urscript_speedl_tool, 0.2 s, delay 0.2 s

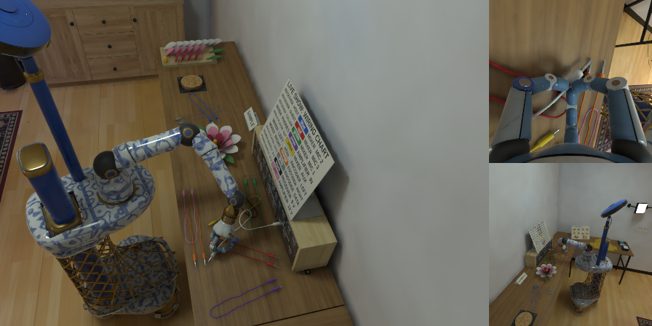R -48 1403 773, -31 83 -46, -95 -28 14, 5, tips 0 -12 132, 9 5 130, -7 6 132. Base. Camera 1430, 4 74 67, 100 -5 0

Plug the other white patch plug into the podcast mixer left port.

speedl(in_tool([0.063, 0.038, -0.111, 0.00, 0.00, 0.00]), a=5)
rq_move(255)
set_thumb([0.000, -0.001, 0.001])
set_index([0.008, -0.001, 0.005])
set_middle([-0.002, 0.003, 0.005])
set_base([0.000, 0.000, 0.00])
